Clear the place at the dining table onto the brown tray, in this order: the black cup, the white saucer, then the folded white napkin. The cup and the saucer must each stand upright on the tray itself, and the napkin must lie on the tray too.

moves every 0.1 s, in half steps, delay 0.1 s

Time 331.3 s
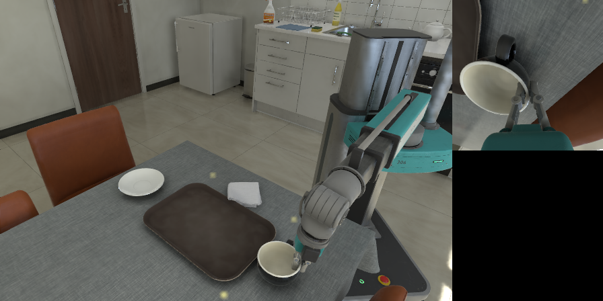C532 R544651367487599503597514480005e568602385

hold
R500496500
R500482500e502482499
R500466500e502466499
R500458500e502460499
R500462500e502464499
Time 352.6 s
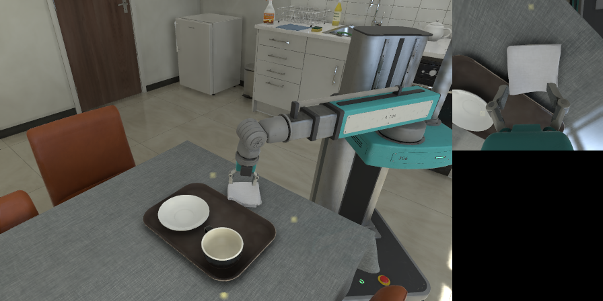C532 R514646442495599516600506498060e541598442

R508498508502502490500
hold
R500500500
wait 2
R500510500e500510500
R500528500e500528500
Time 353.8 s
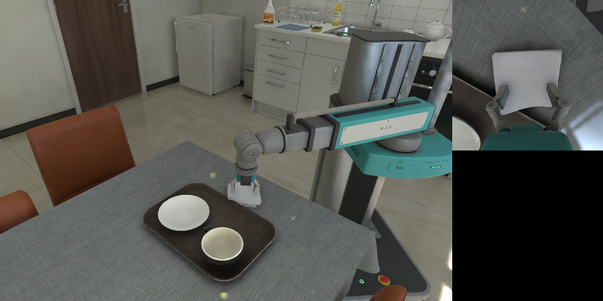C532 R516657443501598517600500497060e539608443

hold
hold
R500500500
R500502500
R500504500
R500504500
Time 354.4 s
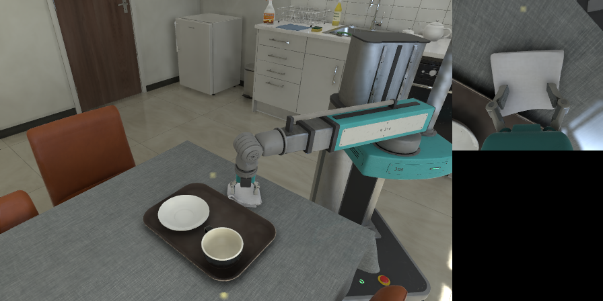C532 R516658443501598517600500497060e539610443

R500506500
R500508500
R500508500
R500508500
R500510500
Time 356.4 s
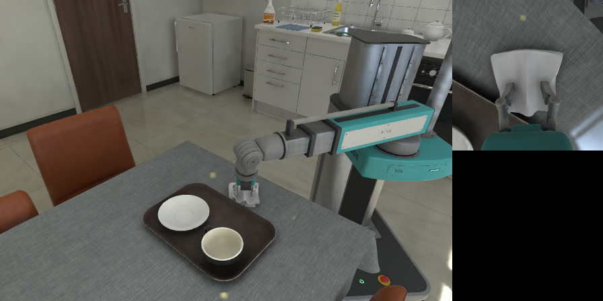C532 R516658443501597525600499497041e539611439

R496500502504500500490
R496500500506500499490
R496500500507500501490
R496500502505500502490
R496498502504500500490
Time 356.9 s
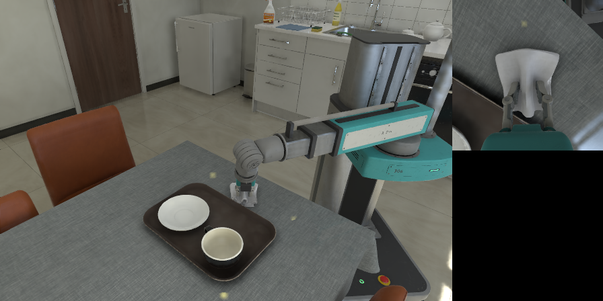C532 R516658442501595530600500497025e539612437

R496498500504500500490
R497500499503500501491
R500500500501500502493
R498500501500500500494
R498500501500500500495
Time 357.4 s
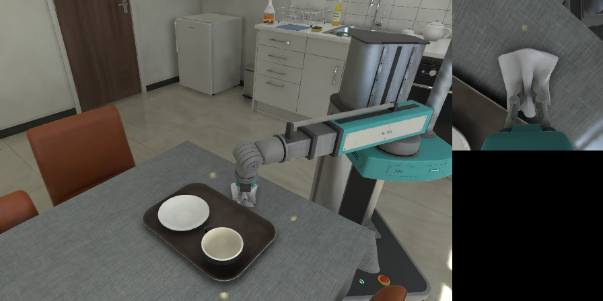C532 R515658442501594533600500497010e539612436

R498500501500500500495
hold
hold
R497498499
R497488499e500488500
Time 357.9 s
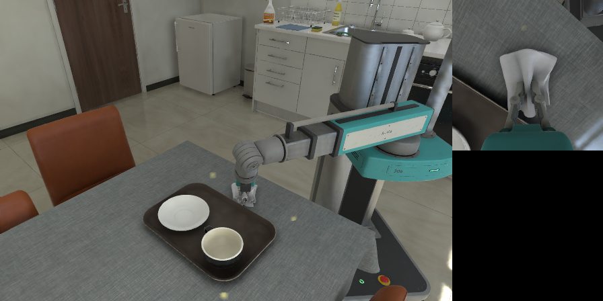C532 R515657443502594533600499497009e538612436

R498472501e503472501
R500458500e502460499
R502448499e501456497
R502448499e501456497
R500454500e500456500
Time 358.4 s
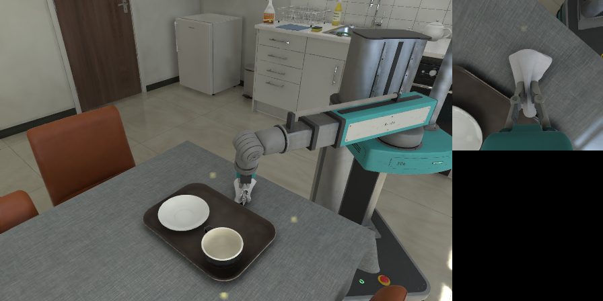C532 R515648442501594533600500497008e538604436

R500466500e501466502
hold
hold
hold
hold
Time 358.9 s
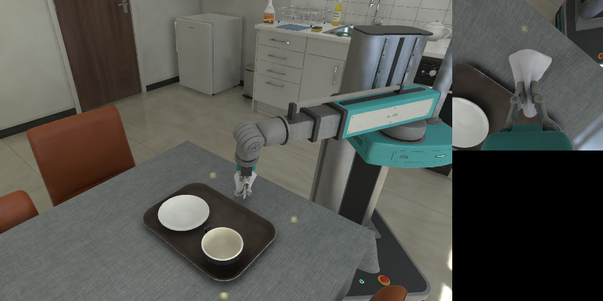C532 R515643443501594533600500497008e538597436

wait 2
R497500488500492500500
R496500476500482500500
R495500463500474500500
R494500457500470500500
R494500450500468500500
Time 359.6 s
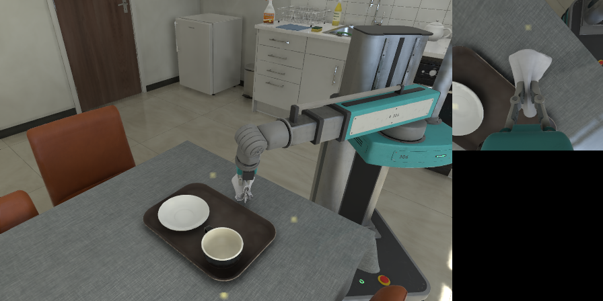C532 R514643436497594533599500512008e539597432

R494500450500466500500
R494500450498464501500
R494500452498466501500
R494500452500466500500
R494500450500466500500
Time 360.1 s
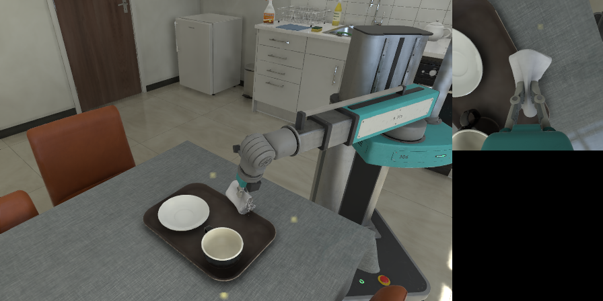C532 R512643422485594529589500546008e542597420

R494500450500466500500
R494500452500466500500
R493500455498468501500
R496500460498472501500
R496500471500478500500
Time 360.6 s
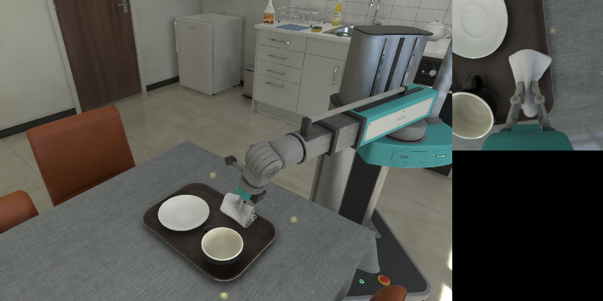C532 R511643410477594524573500568008e543597412

R497500477500484500500
R499500487
hold
hold
hold
R500510500e500510500
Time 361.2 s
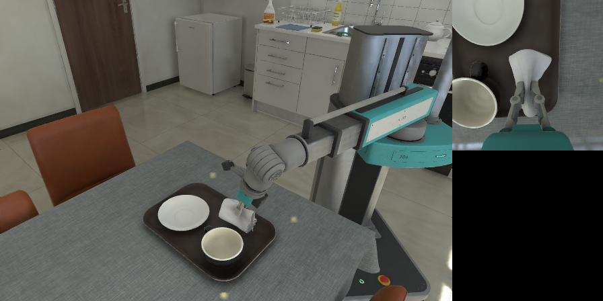C532 R510643406475594522566500575008e544597409

R500528500e500528500
R500544500e498540501
R500550500500498500500e499544503
R500548500e498544501
R500540500e500542500
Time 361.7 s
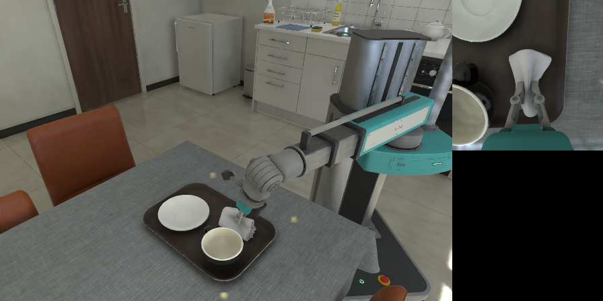C532 R510652406476595521566500575008e544605409

R500526500e500526500
hold
hold
hold
hold
R499502498499500498510
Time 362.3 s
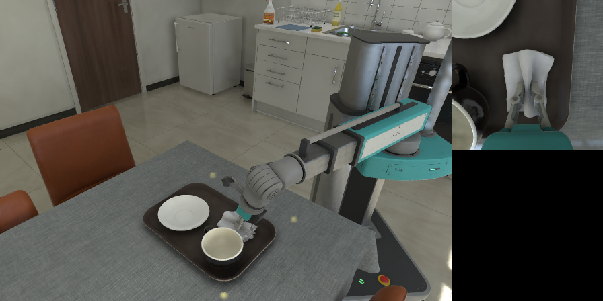C532 R510656406475594522566500575008e544610409

hold
R497502499497500497518
R498502501497500497500
R500504500496500495518
R500504500496500495500
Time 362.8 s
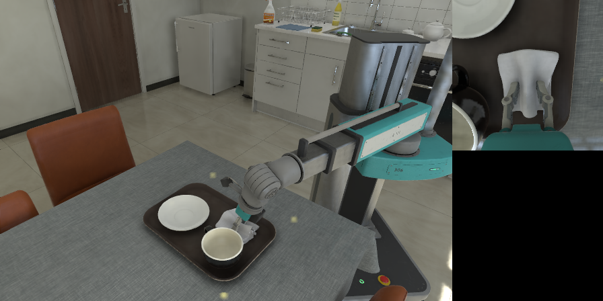C532 R510657406477595520566500575031e543610410

R500504500495500493513
R500504500495500493500
R498502501496500495512
R498502501496500495500
R500502500495500493508
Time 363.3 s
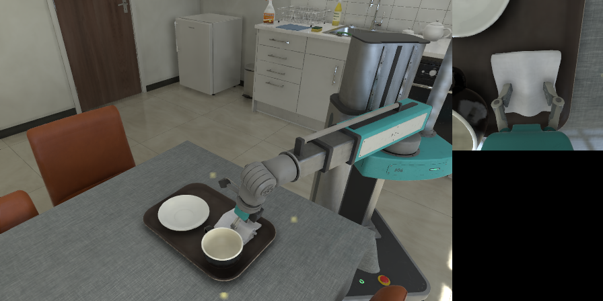C532 R510658406482597516566500575053e541610412

R500502500494500492500
R498504501494500492505
R498504501492500492500
R500502500492500492500
R500500500495500493500
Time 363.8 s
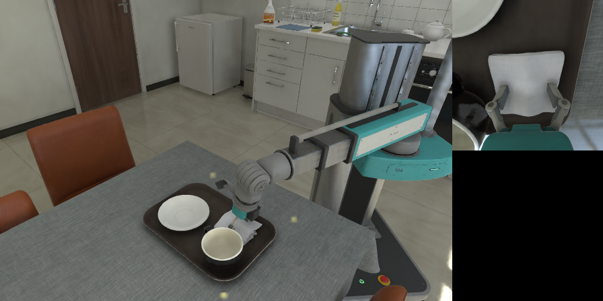C532 R510659406489599509566500575061e538611414

hold
hold
hold
R500496500
R500486500e500486500
R500470500e500470500
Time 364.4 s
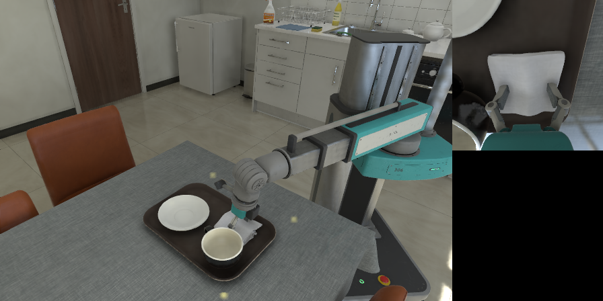C532 R510658406491599508566500575061e537610415

R500456500e500460500
R500446500e502456499
R500444500e502456499
R500444500e502456499
R500444500e500456500
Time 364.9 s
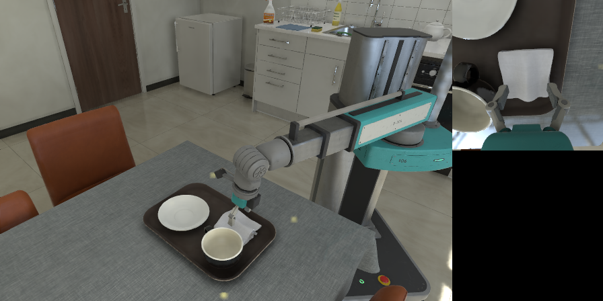C532 R510648406491599508566500575061e537599415

R500442500e500456500
R500444500e500456500
R500444500e500456500
R500446500e500456500
R500454500e498456501
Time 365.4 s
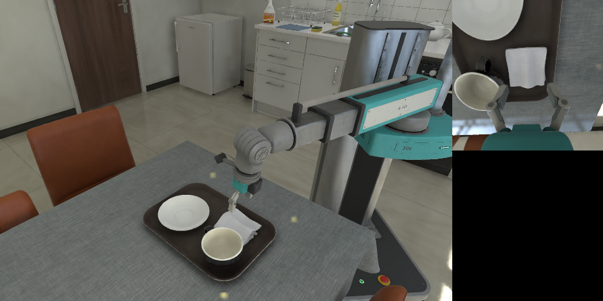C532 R510635406490599509566500575061e537587415

R500468500e498468501
hold
hold
hold
hold
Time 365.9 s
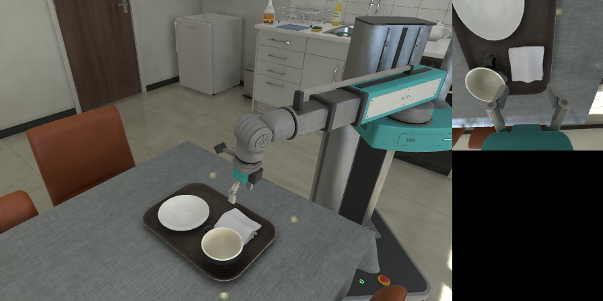C532 R510629406491599508566500575061e537580415

hold
hold
hold
hold
hold
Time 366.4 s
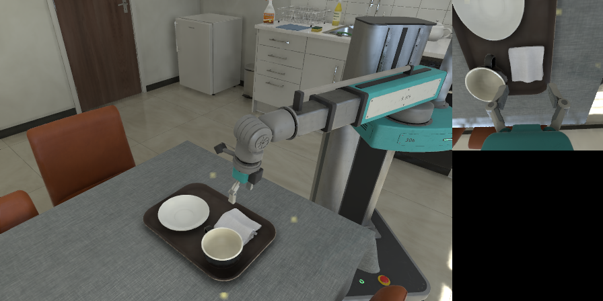C532 R510629406491599508566500575061e537580415

hold
hold
hold
hold
hold
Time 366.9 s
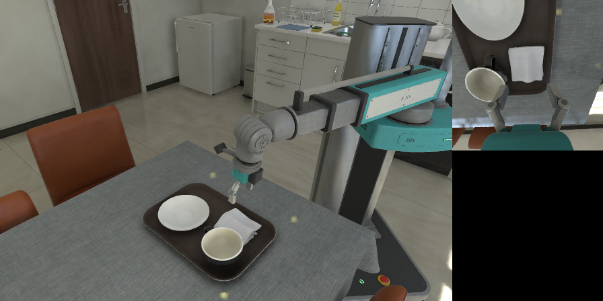C532 R510629406491599508566500575061e537580415

done
